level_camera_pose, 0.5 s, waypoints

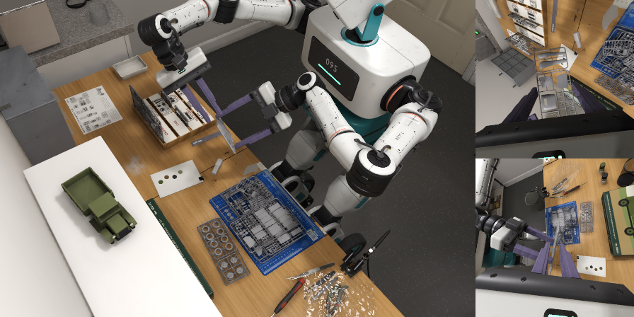R -48 793 762, 49 85 -19, -84 40 -36, 24. L -1 882 786, -80 59 -6, 54 67 -51, 90. Base. Camera 1127, 2 79 61, 100 -2 0
R488698440549585481416540464024 L500720447420559494554567449090 B500500500

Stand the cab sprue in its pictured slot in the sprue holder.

R492704436549585482416540463000 L500720447420559493554567449084
